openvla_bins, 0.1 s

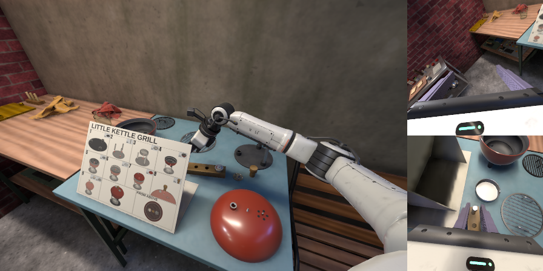R -79 78 670, -54 56 62, 34 -53 78, 30. L -523 199 -133, -66 10 75, 75 0 66, 128. Base. Head -27 34. Camera 526, 0 -83 -56

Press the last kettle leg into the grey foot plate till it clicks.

128 128 128 128 128 128 0 128 128 128 128 128 128 255 128 128 128 128 128
